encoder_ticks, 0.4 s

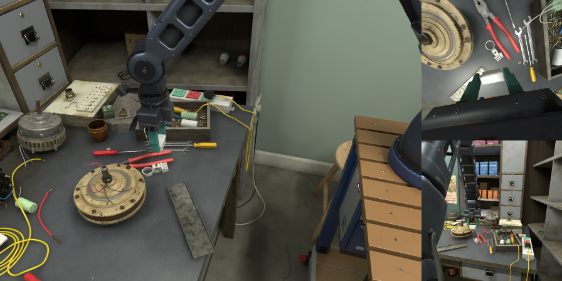R joints -10 35 2 105 -2 40 7, 828 65 131, 0 0 -100, 11 -99 0, 50. Camera 519 662 674, 21 -74 -64, -96 -27 0
1932,2446,2074,3241,2024,2504,2130,50

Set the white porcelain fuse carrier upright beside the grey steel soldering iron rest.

1896,2418,2132,3319,1971,2460,2031,40
